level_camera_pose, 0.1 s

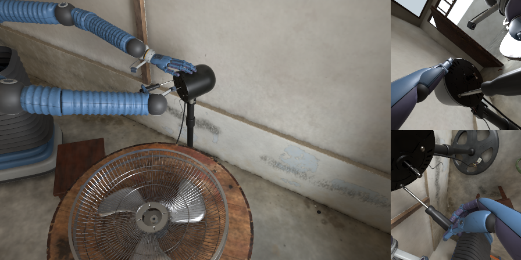R -199 797 986, -47 -2 88, 4 100 4, 22, tips 15 24 145, 23 61 142, 6 61 142, -10 45 133. L -60 800 1071, 54 83 -11, -77 54 34, 30, tips 62 -120 84, 26 -161 110, 4 -170 118, -16 -160 114. Camera 1616, 3 73 68, 100 -5 0
R450699496453498588504600504022t500500500i500500500m500500500r500500500 L485700518554583489423554534030t500500500i500500500m500500500r500500500

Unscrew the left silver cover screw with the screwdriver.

R451700497454498589504600504007t504530498i498483493m500490496 L485705520545589492416545529015t500499500i500518517m498519516r499521517
